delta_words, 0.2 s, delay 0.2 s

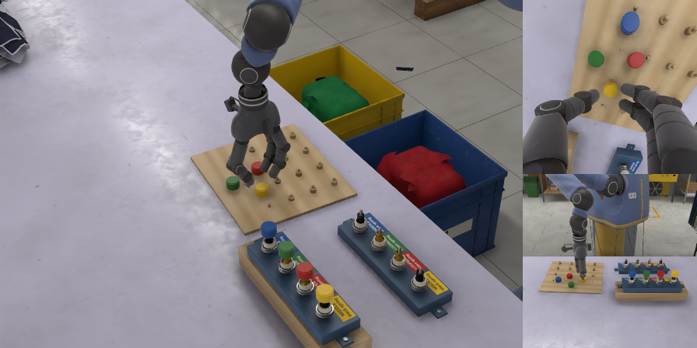R -55 1157 1461, 1 100 -1, 76 -1 65, 33, tips 0 -29 177, 15 27 179, -15 27 179. Base. Camera 2124, -3 62 78, 100 4 0

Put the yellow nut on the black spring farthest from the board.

R right 1 down 23 near 3 open 1t500500500i500500500m500500500 B500500500
